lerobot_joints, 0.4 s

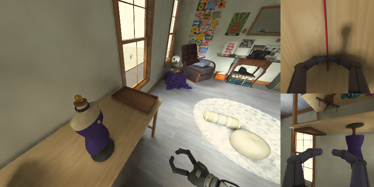R joints -12 57 -55 130 24 -14 -65, 308 -165 187, 74 57 -34, -60 80 3, 22, tips 0 -19 130, 0 19 130. L joints 32 78 -88 62 -34 13 -46, 168 658 -2, 0 0 -100, 59 81 0, 0, tips 0 9 129, 0 -7 130. Torso joints 578. Base. Camera 102 1 704, 82 0 -58, 0 -100 0
{"right_j1.pos": -12.3, "right_j2.pos": 57.5, "right_j3.pos": -54.9, "right_j4.pos": 130.3, "right_j5.pos": 24.0, "right_j6.pos": -13.7, "right_j7.pos": -64.8, "right_grip.pos": 17, "right_thumb_x.pos": 0.0, "right_thumb_y.pos": -19.5, "right_thumb_z.pos": 130.1, "right_index_x.pos": 0.0, "right_index_y.pos": 18.8, "right_index_z.pos": 130.2, "left_j1.pos": 31.6, "left_j2.pos": 77.7, "left_j3.pos": -87.8, "left_j4.pos": 61.6, "left_j5.pos": -34.1, "left_j6.pos": 13.1, "left_j7.pos": -45.7, "left_grip.pos": 0, "left_thumb_x.pos": 0.0, "left_thumb_y.pos": 8.9, "left_thumb_z.pos": 129.4, "left_index_x.pos": 0.0, "left_index_y.pos": -6.9, "left_index_z.pos": 129.9, "t1.pos": 577.8, "forward.pos": 0.0, "left.pos": 0.0, "turn_left.pos": 0.0}

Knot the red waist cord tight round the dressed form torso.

{"right_j1.pos": -12.2, "right_j2.pos": 57.5, "right_j3.pos": -54.9, "right_j4.pos": 130.3, "right_j5.pos": 23.9, "right_j6.pos": -13.8, "right_j7.pos": -64.7, "right_grip.pos": 17, "right_thumb_x.pos": 0.0, "right_thumb_y.pos": -19.6, "right_thumb_z.pos": 129.6, "right_index_x.pos": 0.0, "right_index_y.pos": 19.1, "right_index_z.pos": 130.3, "left_j1.pos": 31.6, "left_j2.pos": 77.5, "left_j3.pos": -87.8, "left_j4.pos": 61.3, "left_j5.pos": -34.0, "left_j6.pos": 13.2, "left_j7.pos": -45.7, "left_grip.pos": 0, "left_thumb_x.pos": 0.0, "left_thumb_y.pos": 4.3, "left_thumb_z.pos": 130.0, "left_index_x.pos": 0.0, "left_index_y.pos": -1.7, "left_index_z.pos": 130.6, "t1.pos": 577.7, "forward.pos": -0.2, "left.pos": 0.2, "turn_left.pos": 0.0}
